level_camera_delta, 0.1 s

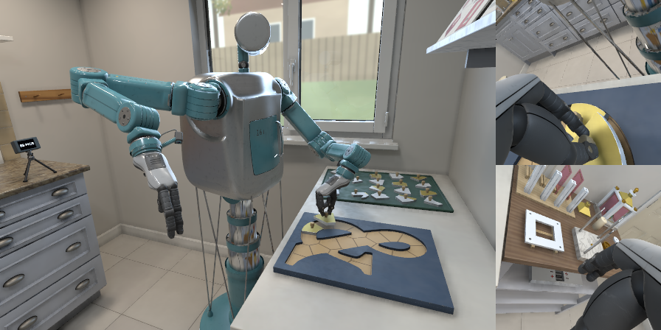R -177 269 549, 0 100 0, 49 0 -87, 96, tips 15 -12 123, 21 106 124, 4 106 125. L 256 462 938, 0 100 0, 94 0 34, 2, tips 15 -35 125, 16 -59 126, 6 -44 66. Base. Camera 527, -1 28 96, 100 4 0

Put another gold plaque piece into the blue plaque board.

R500500500 L500505500500500500498t500494498i501506498m500500499 B500500500
